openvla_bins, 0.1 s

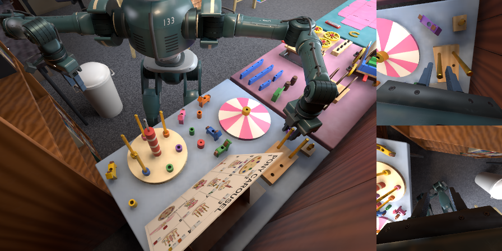R -420 -153 724, 3 56 83, -87 -39 30, 49. L 367 27 695, 4 56 83, 34 77 -54, 32. Base. Camera 750, -3 -56 -83

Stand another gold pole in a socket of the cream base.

128 128 128 128 128 128 114 128 128 128 128 128 128 0 128 128 128
